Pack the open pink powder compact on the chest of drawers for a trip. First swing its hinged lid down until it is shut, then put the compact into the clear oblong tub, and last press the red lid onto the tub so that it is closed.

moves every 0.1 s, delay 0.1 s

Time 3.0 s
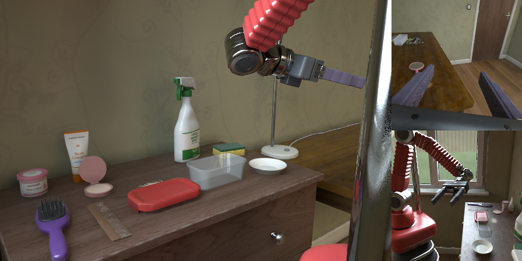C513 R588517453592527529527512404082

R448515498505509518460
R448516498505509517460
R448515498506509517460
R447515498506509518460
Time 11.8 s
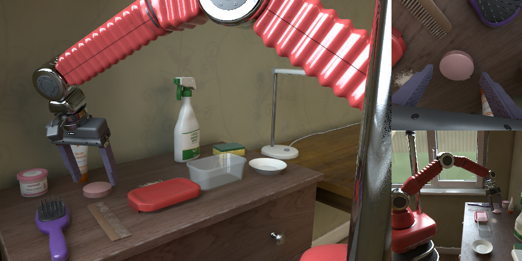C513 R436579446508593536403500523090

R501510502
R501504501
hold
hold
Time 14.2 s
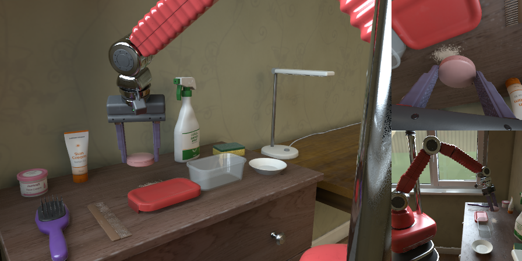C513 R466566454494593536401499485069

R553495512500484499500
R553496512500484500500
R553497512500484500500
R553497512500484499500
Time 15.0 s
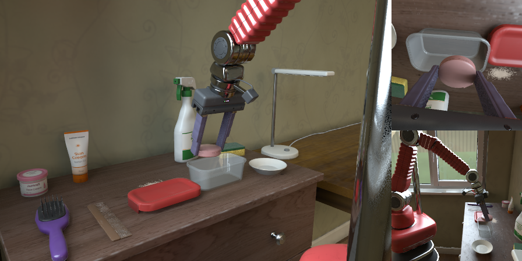C513 R508563465479593530417500444069

R509499502500497500500
R503498501
hold
hold
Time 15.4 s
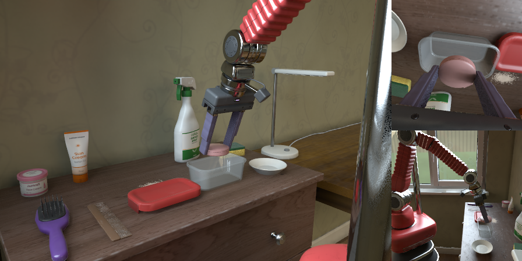C513 R511563466478593530419500441069

R501504499500499499500
R502511498
R502522497500499500500
R501530497
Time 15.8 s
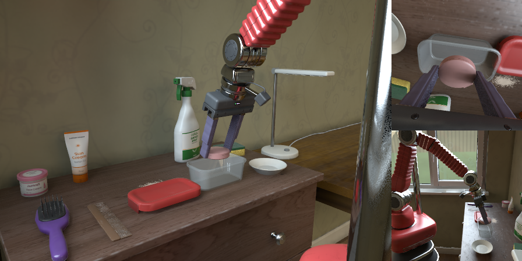C513 R512567465478593529420500440069

R501530498
R501525500
R500518500
R500513500500500500513
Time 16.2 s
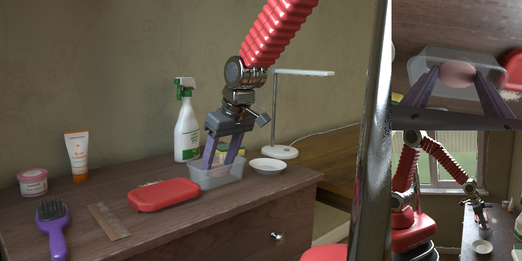C513 R512579465478593529420500440069

hold
hold
hold
R500500500
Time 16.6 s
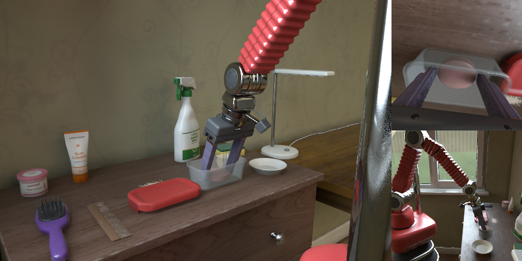C513 R512581465478593529420500440082

hold
hold
hold
R500492499
R500484499
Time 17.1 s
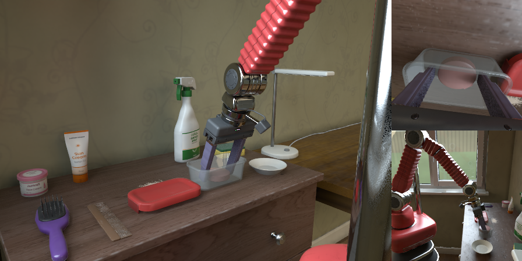C513 R512581465478593529420500440082

R501473499
R501467499500499500536
R500472498
R499483498500498500500
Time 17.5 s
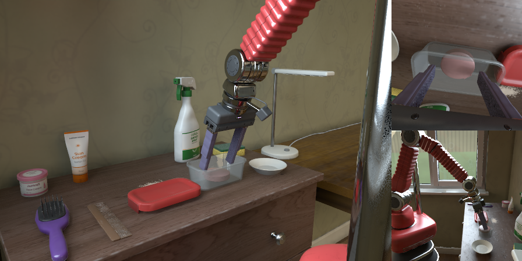C513 R512572464478593529420500439082

R496491496500494500500
R493494494500490500500
R489495491500485499500
R486495490500482499500
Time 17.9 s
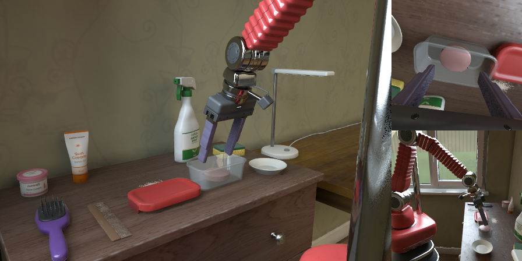C513 R511567463476593528425500433089

R485495488499480499500
R485495488499480499500
R485496488499480500500
R485496488500480500500
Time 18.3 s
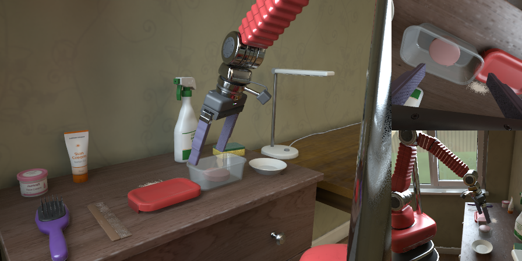C513 R505565458471594520446501416118

R486497488500480500500
R486497487500480499500
R486498488499480499500
R486498488499480499500
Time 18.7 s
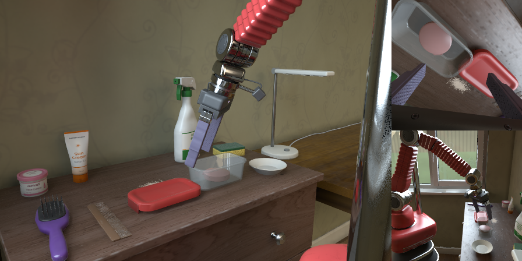C513 R499565453468594511473502404118

R486500487500480499500
R486499487500480500500
R487500488499480500500
R487501489499480499500
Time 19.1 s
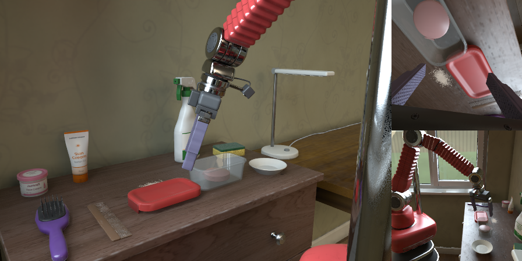C513 R493565448468595501502502400118

R487503488500480499500
R488503488500480500500
R489504489500480500500
R489505490500481499500
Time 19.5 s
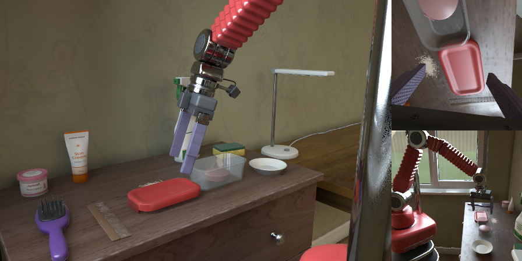C513 R488566443470595491531501405118

R490506490499482499500
R492506492499484500500
R494505494500488500500
R497503496500492500500
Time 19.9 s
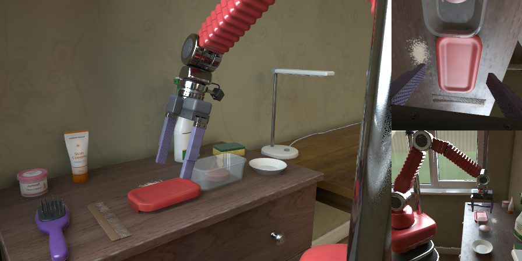C513 R484569439474595483554500416118

R498501498
R499500500500499500500
hold
hold
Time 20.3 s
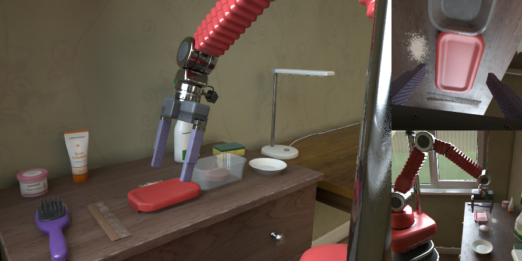C513 R483570438476595482560500420118

R499505498
R497512497
R494523495
R493529494
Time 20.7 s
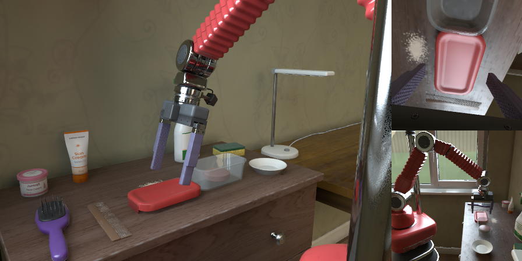C513 R482573437476595482560500420118

R494527494
R496517496
R498508498
hold
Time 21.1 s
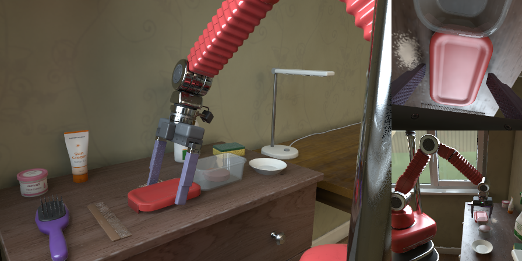C513 R480583435476595482560500420118

hold
R500498500500500500473
hold
hold
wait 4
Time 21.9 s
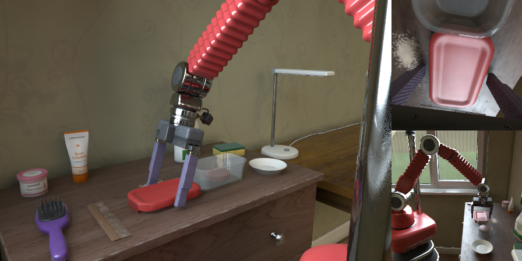C513 R480584435476595482560500420118

hold
hold
hold
hold
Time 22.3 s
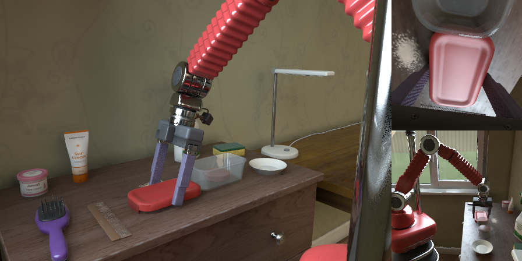C513 R480584435476595482560500420097

R500499499500500500493
R500499499500500500504
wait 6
R499494500
R498487499500500501500
R496474498500500502500
R495464498500500502500
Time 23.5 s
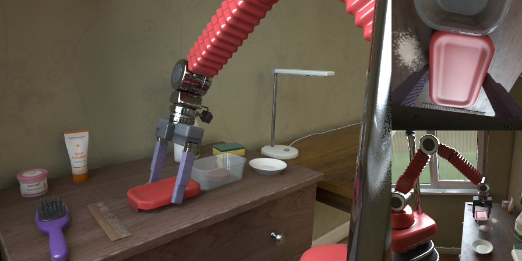C513 R479582435476595482560500420097

R496456499500500503500
R500455501500500503500
R508461504500500504500
R516471508500500504500
